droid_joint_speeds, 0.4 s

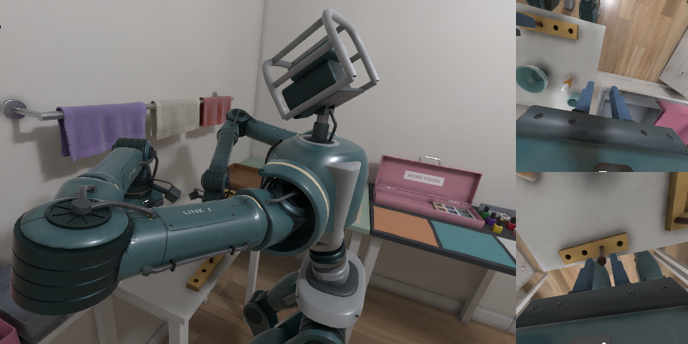R joints 103 -2 -110 111 -85 67 -71, 279 66 91, 0 -1 -100, 1 -100 1, 30. L joints 121 68 -112 127 -77 89 -123, 350 270 206, 1 0 -100, 0 100 0, 30. Torso joints 358. Base. Camera -52 633 586, 32 -88 -36, -92 -38 10

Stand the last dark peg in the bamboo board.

[-0.09, -0.05, -0.17, -0.05, -0.13, -0.15, 0.04, 0.73, 0.00, 0.00, 0.00, 0.00, 0.00, 0.00, 0.00, 0.73, -0.001, 0.000, 0.000, 0.000]
